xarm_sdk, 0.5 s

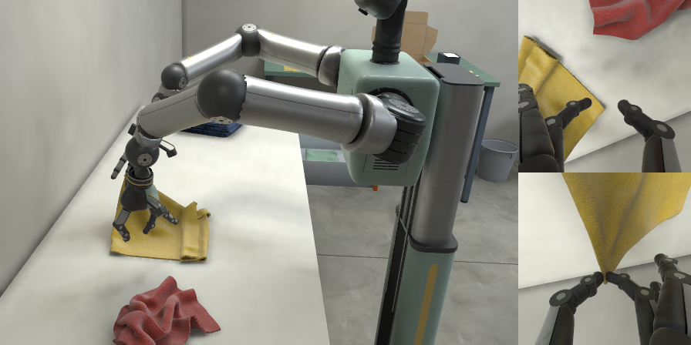R 714 -198 963, 45 2 -89, 11 99 8, 0, tips 0 -10 144, 23 78 145, 0 8 145, -23 77 145. L 635 92 926, 13 -12 -98, 71 70 1, 38, tips 0 29 145, 23 -101 131, 0 -27 147, -23 -103 129. Base. Camera 344 1246 1625, -1 -91 -41, -100 -1 5
right.set_servo_cartesian([713.9, -198.2, 962.6, 174.8, 26.5, 171.3])
right.set_gripper_position(0)
right.move_thumb(0.0, -9.7, 144.1)
right.move_index(23.0, 78.4, 144.7)
right.move_middle(0.0, 8.0, 145.2)
right.move_ring(-23.0, 77.3, 145.1)
left.set_servo_cartesian([634.6, 92.3, 925.6, 179.5, 10.0, 134.6])
left.set_gripper_position(256)
left.move_thumb(0.0, 28.8, 144.9)
left.move_index(23.0, -101.0, 130.7)
left.move_middle(0.0, -26.9, 146.7)
left.move_ring(-23.0, -102.6, 129.3)
base.move(0.0, 0.0, 0.0)

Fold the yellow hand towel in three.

right.set_servo_cartesian([716.7, -199.3, 966.5, 174.7, 27.3, 172.0])
right.move_thumb(0.0, 14.9, 130.2)
right.move_index(23.0, 78.0, 144.9)
right.move_middle(0.0, -27.0, 122.1)
right.move_ring(-23.0, 78.2, 145.2)
left.set_servo_cartesian([634.7, 92.3, 925.5, 179.5, 10.0, 134.6])
left.set_gripper_position(259)
left.move_thumb(0.0, 29.1, 145.3)
left.move_index(23.0, -103.5, 128.2)
left.move_middle(0.0, -26.8, 146.7)
left.move_ring(-23.0, -102.6, 129.5)
base.move(0.1, 0.2, 0.0)
